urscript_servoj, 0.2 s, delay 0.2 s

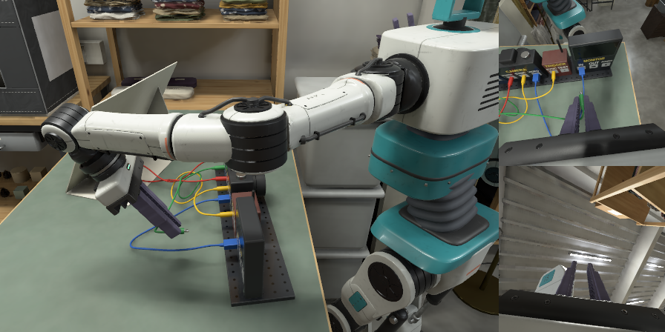R joints -17 8 -8 137 -18 49 -39, 285 -131 406, 16 36 92, 62 69 -38, 26. L joints 85 104 -91 67 -70 113 -149, 164 620 101, -21 -49 -85, -92 40 0, 11. Torso joints 375. Base. Camera -362 783 549, 73 -47 -51, -54 -84 1
servoj([-0.2957, 0.1449, -0.1349, 2.3991, -0.3178, 0.8576, -0.6809]) # right
rq_move(203) # right
servoj([1.4758, 1.8197, -1.5818, 1.1636, -1.2245, 1.9685, -2.5926]) # left
rq_move(234) # left
set_torso([0.375])
set_base([0.000, 0.000, 0.0000])

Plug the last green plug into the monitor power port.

servoj([1.4600, 1.8296, -1.5983, 1.1503, -1.2255, 1.9698, -2.6376]) # left
rq_move(255) # left
